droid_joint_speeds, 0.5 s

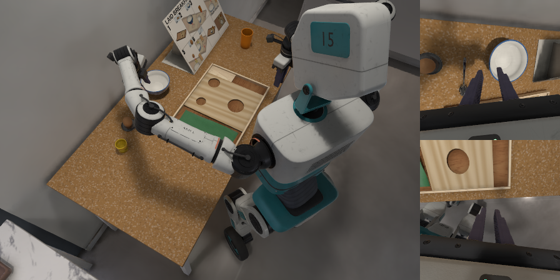R joints 123 44 -108 124 -67 82 -126, 349 -160 164, 0 0 -100, 34 -94 0, 20. L joints 105 40 -114 53 -61 72 49, 643 338 118, 20 -22 -95, 64 -71 30, 34. Torso joints 324. Base. Camera -221 526 1116, 42 -26 -87, -50 -87 2

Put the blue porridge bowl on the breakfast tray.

[0.00, 0.00, 0.00, 0.00, 0.00, 0.00, 0.00, 0.85, -0.20, -0.12, -0.08, -0.10, 0.07, -0.23, -0.05, 0.73, 0.001, 0.000, 0.000, 0.000]
